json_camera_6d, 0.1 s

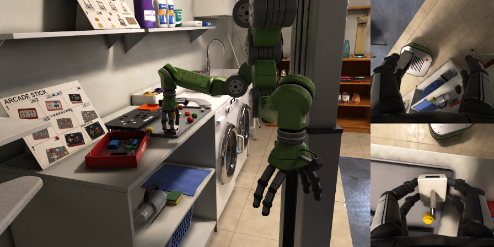R -64 20 1447, 5 96 29, -24 29 -93, 50, tips 18 -32 146, 18 34 146, -18 34 146, -18 -32 146. L 245 181 740, 5 96 29, -93 15 -33, 126, tips 18 74 147, 18 -74 147, -18 -74 147, -18 74 147. Base. Camera 477, -5 -96 -29
{"right": {"position": [-0.064, 0.020, 1.447], "rotation": [0.970, 0.025, -0.242, -0.239, 0.293, -0.926], "gripper": 0.050, "thumb": [0.018, -0.032, 0.146], "index": [0.018, 0.034, 0.146], "middle": [-0.018, 0.034, 0.146], "ring": [-0.018, -0.032, 0.146]}, "left": {"position": [0.245, 0.181, 0.740], "rotation": [0.358, 0.257, -0.898, -0.932, 0.148, -0.330], "gripper": 0.126, "thumb": [0.018, 0.074, 0.147], "index": [0.018, -0.074, 0.147], "middle": [-0.018, -0.074, 0.147], "ring": [-0.018, 0.074, 0.147]}, "base": [0.000, 0.000, 0.000]}

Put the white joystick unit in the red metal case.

{"right": {"position": [-0.073, 0.001, 1.422], "rotation": [0.990, -0.006, -0.144, -0.136, 0.295, -0.946], "gripper": 0.035, "thumb": [0.018, -0.019, 0.143], "index": [0.018, 0.015, 0.142], "middle": [-0.018, 0.016, 0.142], "ring": [-0.018, -0.013, 0.142]}, "left": {"position": [0.246, 0.181, 0.740], "rotation": [0.358, 0.256, -0.898, -0.932, 0.147, -0.330], "gripper": 0.126, "thumb": [0.018, 0.074, 0.147], "index": [0.018, -0.074, 0.147], "middle": [-0.018, -0.074, 0.147], "ring": [-0.018, 0.074, 0.147]}, "base": [0.000, 0.000, 0.000]}
